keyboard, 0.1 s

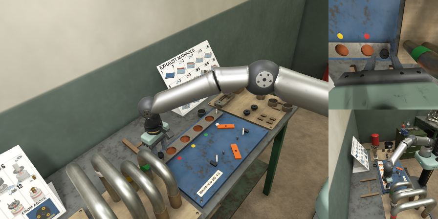R -119 614 565, 0 100 0, -67 0 -75, 42. Base. Camera 675, -10 58 81, 99 16 0

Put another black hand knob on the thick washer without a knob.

> d17 r4 w9 z3
